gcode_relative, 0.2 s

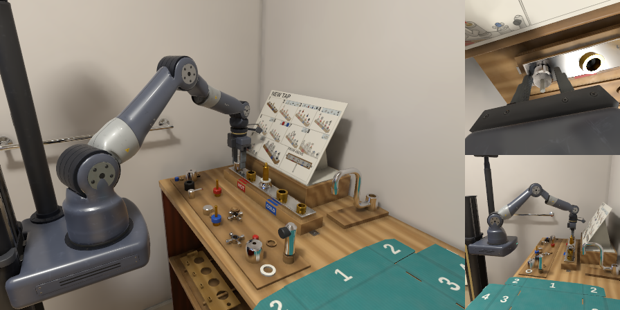R 615 232 76, 0 0 -100, 3 -100 0, 49. Base. Camera 51 -730 510, 46 82 -34, 87 -49 -1

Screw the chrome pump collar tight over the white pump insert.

G91 G1 X0.0 Y0.0 Z0.0 A0.0 B0.0 C0.5 S48.8
